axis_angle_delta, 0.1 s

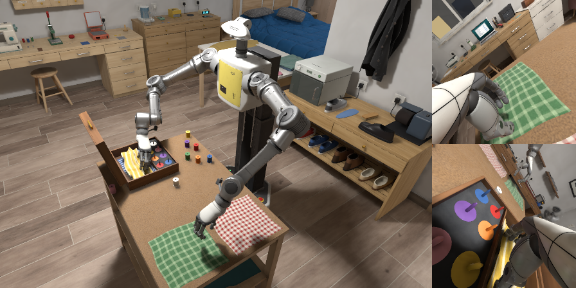R 684 -6 43, 35 1 -94, 11 99 5, 104, tips 9 -10 133, 25 112 135, 7 112 135, -11 113 131. L 642 575 74, 2 0 -100, -100 1 -2, 36, tips 14 -25 134, 25 -77 135, 7 -77 136, -12 -78 131. Base. Camera 1041 1199 1054, -46 -66 -59, -83 56 2

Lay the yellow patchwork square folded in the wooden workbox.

right position: -0.2 0.0 -0.1; rotation: 0.13 0.82 0.56 0.1; thumb: 0.0 0.0 0.0; index: 0.0 0.0 0.0; middle: 0.0 0.0 0.0; ring: 0.0 0.0 0.0
left position: 0.0 0.0 0.0; thumb: 0.0 -0.1 0.0; index: 0.0 0.1 0.0; middle: 0.0 0.0 0.0; ring: 0.0 0.1 0.0
base: 0.0 0.0 0.0
